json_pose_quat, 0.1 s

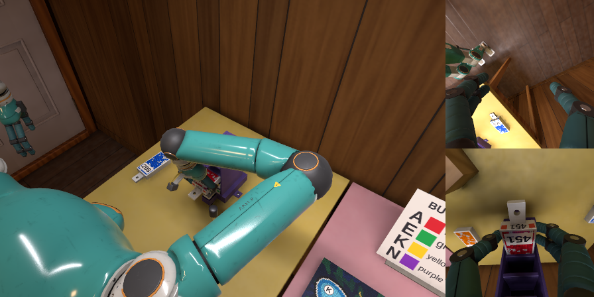R 426 -83 117, 31 -5 -95, 16 99 0, 50, tips 0 -36 145, 12 31 146, -12 31 146. L 281 459 170, 3 -4 -100, 68 73 -1, 102, tips 0 60 146, 12 -59 147, -12 -59 147. Base. Camera -24 -402 832, 61 34 -72, 48 -88 0
{"right": {"position": [0.426, -0.083, 0.117], "rotation": [0.158, 0.082, 0.984, -0.011], "gripper": 0.050, "thumb": [0.000, -0.036, 0.145], "index": [0.012, 0.031, 0.146], "middle": [-0.012, 0.031, 0.146]}, "left": {"position": [0.281, 0.459, 0.170], "rotation": [0.020, 0.366, 0.930, -0.013], "gripper": 0.102, "thumb": [0.000, 0.060, 0.146], "index": [0.012, -0.059, 0.147], "middle": [-0.012, -0.059, 0.147]}, "base": [0.000, 0.000, 0.000]}

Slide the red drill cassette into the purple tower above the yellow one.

{"right": {"position": [0.442, -0.086, 0.117], "rotation": [0.160, 0.081, 0.984, -0.011], "gripper": 0.035, "thumb": [0.000, -0.006, 0.136], "index": [0.012, 0.008, 0.140], "middle": [-0.012, 0.008, 0.140]}, "left": {"thumb": [0.000, 0.060, 0.145], "index": [0.012, -0.059, 0.146]}}
